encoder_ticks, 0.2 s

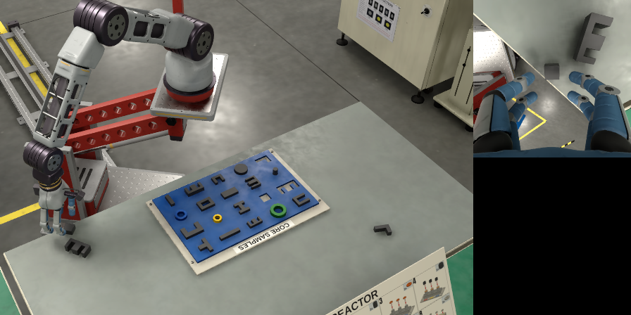R joints 116 51 90 0 39 -23, 8 -561 42, 0 0 -100, -4 -100 0, 54, tips 19 -35 146, 18 35 146, -18 34 146, -18 -34 146. Torso joints 421. Base. Camera 644 -1684 1443, -9 72 -69, 99 13 1
3364,2625,3072,2049,2497,1784,54,19,-35,146,18,35,146,-18,34,146,-18,-34,146,421,0,0,2048

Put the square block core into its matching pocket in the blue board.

3363,2639,3069,2049,2485,1780,43,19,-29,146,18,28,146,-18,27,146,-18,-27,146,421,0,0,2048
